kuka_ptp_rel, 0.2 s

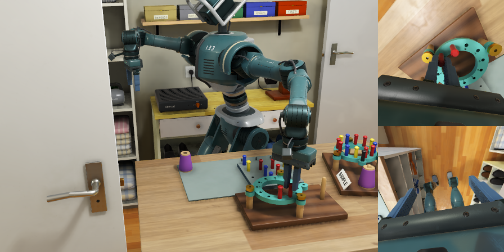R joints 102 27 -87 98 -78 97 -107, 437 -74 240, 0 0 -100, 0 -100 0, 110. L joints 38 96 -56 45 -74 81 -25, 224 780 120, 1 0 -100, 43 -90 0, 14. Torso joints 413. Base. Camera 858 1546 673, -36 -86 -36, -92 40 -3

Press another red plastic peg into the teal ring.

R: PTP_REL {A1 0.01, A2 -0.08, A3 0.00, A4 -0.06, A5 0.01, A6 0.02, A7 0.02}
L: PTP_REL {A1 -0.22, A2 -0.38, A3 -0.46, A4 -0.36, A5 0.41, A6 -0.56, A7 -0.21}
L: GRIP(0.0)
